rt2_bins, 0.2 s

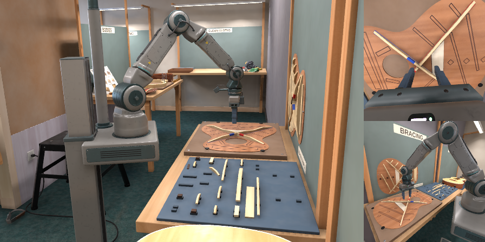R 549 131 97, 1 0 -100, 32 95 1, 52. Base. Camera 134 -1399 482, 10 97 -24, 99 -11 -3

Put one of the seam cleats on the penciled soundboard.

0 108 99 132 128 128 128 134 128 128 128
